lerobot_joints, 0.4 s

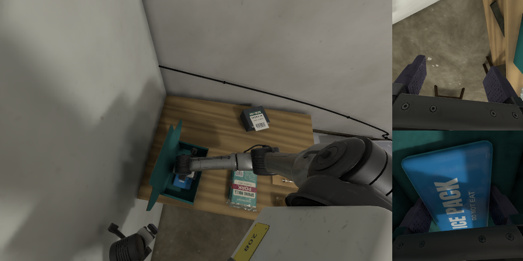R joints 8 19 -46 85 19 -77 107, 347 -131 18, 0 0 -100, -90 -43 0, 90. L joints -14 14 -23 122 7 -103 27, 270 170 158, 0 0 -100, 0 -100 0, 94. Torso joints 611. Base. Head -49 66. Camera 199 -45 917, 27 -31 -91, -75 -66 0
{"right_j1.pos": 7.6, "right_j2.pos": 18.5, "right_j3.pos": -46.3, "right_j4.pos": 84.6, "right_j5.pos": 18.9, "right_j6.pos": -76.9, "right_j7.pos": 106.8, "right_grip.pos": 95, "left_j1.pos": -13.9, "left_j2.pos": 14.1, "left_j3.pos": -22.6, "left_j4.pos": 121.8, "left_j5.pos": 7.5, "left_j6.pos": -103.3, "left_j7.pos": 27.2, "left_grip.pos": 100, "t1.pos": 611.0, "forward.pos": 0.0, "left.pos": 0.0, "turn_left.pos": 0.0, "pan.pos": -48.7, "tilt.pos": 66.0}

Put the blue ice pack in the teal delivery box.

{"right_j1.pos": 7.5, "right_j2.pos": 18.4, "right_j3.pos": -46.2, "right_j4.pos": 84.6, "right_j5.pos": 18.8, "right_j6.pos": -77.0, "right_j7.pos": 107.1, "right_grip.pos": 100, "left_j1.pos": -13.9, "left_j2.pos": 14.1, "left_j3.pos": -22.6, "left_j4.pos": 121.8, "left_j5.pos": 7.5, "left_j6.pos": -103.3, "left_j7.pos": 27.2, "left_grip.pos": 100, "t1.pos": 611.0, "forward.pos": -0.1, "left.pos": 0.1, "turn_left.pos": 0.0, "pan.pos": -48.7, "tilt.pos": 66.0}
